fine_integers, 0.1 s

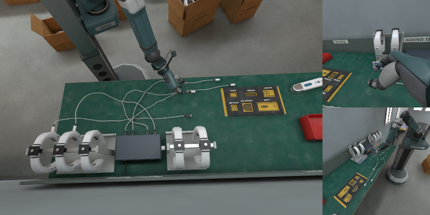R 311 -576 192, 68 -31 -67, -41 -91 0, 17, tips 15 24 124, 16 70 126, 6 43 74. Base. Camera 62 -892 989, 11 31 -94, 91 -41 -3
31144,-57642,19169,26614,-5789,11876,1738,1512,2394,12430,1554,6951,12557,641,4314,7380,0,0,0

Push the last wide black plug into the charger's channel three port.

28728,-62478,17716,26263,-6508,11727,1770,1525,2381,12434,1548,6957,12555,635,4314,7364,-9,0,3
